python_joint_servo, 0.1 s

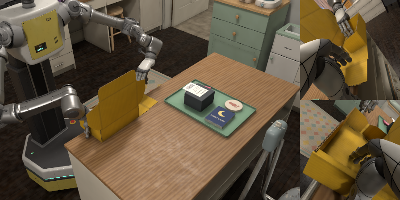R joints 41 46 -36 103 82 -73 -34, 623 -176 858, 2 0 -100, 15 99 1, 104, tips 9 -10 133, 25 113 135, 9 107 135, -12 113 132. L joints 36 55 -31 106 99 -60 -43, 612 204 890, 9 -26 -96, -17 95 -27, 86, tips 10 0 134, 25 -102 136, 7 -102 136, -11 -102 132. Torso joints 702. Base. Camera 1418 -857 1822, -45 64 -62, 82 57 -1
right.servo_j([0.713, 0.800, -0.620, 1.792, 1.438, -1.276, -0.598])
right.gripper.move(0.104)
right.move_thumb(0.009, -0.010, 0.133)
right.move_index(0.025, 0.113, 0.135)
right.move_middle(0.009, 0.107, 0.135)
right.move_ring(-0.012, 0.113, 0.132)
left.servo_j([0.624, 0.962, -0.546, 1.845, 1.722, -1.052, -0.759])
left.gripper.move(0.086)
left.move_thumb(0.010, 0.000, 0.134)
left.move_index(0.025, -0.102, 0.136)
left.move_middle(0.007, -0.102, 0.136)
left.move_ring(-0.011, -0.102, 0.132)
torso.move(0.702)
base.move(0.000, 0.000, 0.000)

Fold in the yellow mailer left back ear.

right.servo_j([0.727, 0.792, -0.656, 1.772, 1.413, -1.305, -0.587])
right.gripper.move(0.088)
right.move_thumb(0.009, -0.009, 0.133)
right.move_middle(0.008, 0.092, 0.138)
right.move_ring(-0.012, 0.113, 0.131)
left.servo_j([0.383, 0.991, -0.387, 1.920, 1.871, -0.928, -0.921])
left.gripper.move(0.085)
torso.move(0.701)
